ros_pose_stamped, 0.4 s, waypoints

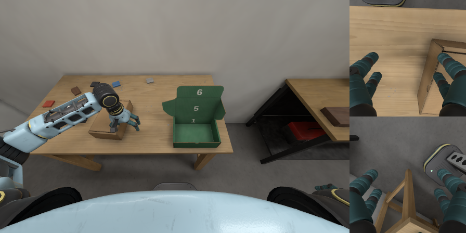R 93 -520 975, 0 0 -100, -63 77 0, 91, tips 19 -54 131, 19 54 131, -19 54 131, -19 -54 131. L 412 238 975, 1 0 -100, -2 100 0, 92, tips 19 54 131, 19 -54 131, -19 -54 131, -19 53 131. Base. Head 0 56. Camera 122 -3 1494, 56 0 -83, 0 -100 0
right_pose: {position: {x: 0.0925, y: -0.5198, z: 0.9746}, orientation: {x: -0.337, y: 0.942, z: -0.002, w: 0.001}}
right_gripper: {position: 0.0913}
right_thumb: {thumb_x: 0.0186, thumb_y: -0.0540, thumb_z: 0.1309}
right_index: {index_x: 0.0186, index_y: 0.0536, index_z: 0.1310}
right_middle: {middle_x: -0.0186, middle_y: 0.0540, middle_z: 0.1309}
right_ring: {ring_x: -0.0186, ring_y: -0.0538, ring_z: 0.1311}
left_pose: {position: {x: 0.4123, y: 0.2382, z: 0.9752}, orientation: {x: -0.012, y: 1.000, z: 0.001, w: 0.003}}
left_gripper: {position: 0.0916}
left_thumb: {thumb_x: 0.0186, thumb_y: 0.0542, thumb_z: 0.1311}
left_index: {index_x: 0.0186, index_y: -0.0536, index_z: 0.1314}
left_middle: {middle_x: -0.0186, middle_y: -0.0537, middle_z: 0.1314}
left_ring: {ring_x: -0.0186, ring_y: 0.0534, ring_z: 0.1313}
base: {forward: 0.0000, left: 0.0000, turn_left: 0.000}
head: {pan: -0.002, tilt: 0.978}

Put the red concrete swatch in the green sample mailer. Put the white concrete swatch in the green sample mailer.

right_pose: {position: {x: 0.0925, y: -0.5200, z: 0.9749}, orientation: {x: -0.337, y: 0.942, z: -0.002, w: 0.001}}
right_gripper: {position: 0.0915}
right_thumb: {thumb_x: 0.0186, thumb_y: -0.0538, thumb_z: 0.1304}
right_index: {index_x: 0.0186, index_y: 0.0537, index_z: 0.1306}
right_middle: {middle_x: -0.0186, middle_y: 0.0539, middle_z: 0.1306}
right_ring: {ring_x: -0.0186, ring_y: -0.0540, ring_z: 0.1307}
left_pose: {position: {x: 0.4126, y: 0.2388, z: 0.9749}, orientation: {x: -0.012, y: 1.000, z: 0.001, w: 0.003}}
left_gripper: {position: 0.0922}
left_thumb: {thumb_x: 0.0186, thumb_y: 0.0544, thumb_z: 0.1311}
left_index: {index_x: 0.0186, index_y: -0.0533, index_z: 0.1311}
left_middle: {middle_x: -0.0186, middle_y: -0.0541, middle_z: 0.1313}
left_ring: {ring_x: -0.0186, ring_y: 0.0530, ring_z: 0.1310}
base: {forward: 0.0512, left: 0.0979, turn_left: 0.000}
head: {pan: -0.003, tilt: 0.976}
